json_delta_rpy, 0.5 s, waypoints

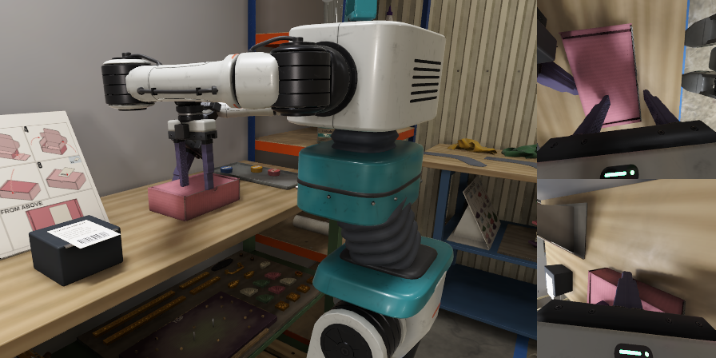R 593 26 41, -3 58 -82, 4 -82 -58, 0. L 474 52 79, -7 0 -100, -100 -5 7, 78. Base. Camera -267 742 361, 57 -78 -26, -80 -59 1

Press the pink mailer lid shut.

{"right": {"position": {"x": 12.9, "y": -35.8, "z": 60.5}, "rotation": {"roll": -3.9, "pitch": -5.6, "yaw": 14.5}}, "left": {"position": {"x": -11.6, "y": 23.6, "z": 35.2}, "rotation": {"roll": -4.2, "pitch": -3.0, "yaw": -0.6}, "grip": 0.30}}
